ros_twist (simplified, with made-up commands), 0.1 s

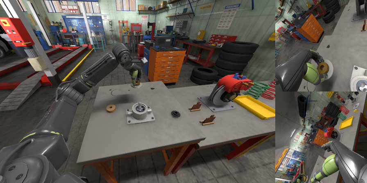R 325 -368 320, 44 89 7, 89 -42 -19, 96, tips 15 -12 123, 21 106 124, 4 106 125, -13 107 122, -28 104 102. L 564 244 173, 1 0 -100, -100 7 -1, 35, tips 15 -21 124, 25 -72 125, 6 -71 125, -10 -43 56, -22 -42 51. Base. Head 23 36. Camera 102 34 466, 74 32 -59, 40 -92 0

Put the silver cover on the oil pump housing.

right_twist: {linear: {x: -0.004, y: -0.001, z: 0.001}, angular: {x: 0.00, y: 0.00, z: 0.00}}
right_gripper: {position: 0.096}
right_thumb: {thumb_x: 0.000, thumb_y: 0.000, thumb_z: 0.000}
right_index: {index_x: 0.000, index_y: 0.000, index_z: 0.000}
right_middle: {middle_x: 0.000, middle_y: 0.000, middle_z: 0.000}
right_ring: {ring_x: 0.000, ring_y: 0.000, ring_z: 0.000}
right_little: {little_x: 0.000, little_y: 0.000, little_z: 0.000}
left_twist: {linear: {x: -0.232, y: -0.152, z: 0.007}, angular: {x: -0.02, y: -0.03, z: 0.47}}
left_gripper: {position: 0.021}
left_thumb: {thumb_x: 0.000, thumb_y: 0.000, thumb_z: 0.000}
left_index: {index_x: 0.000, index_y: 0.000, index_z: 0.000}
left_middle: {middle_x: 0.000, middle_y: 0.000, middle_z: 0.000}
left_ring: {ring_x: 0.000, ring_y: 0.000, ring_z: 0.000}
left_little: {little_x: 0.000, little_y: 0.000, little_z: 0.000}
cmd_vel: {linear: {x: 0.000, y: 0.000}, angular: {z: 0.00}}
head: {pan: 0.00, tilt: 0.00}
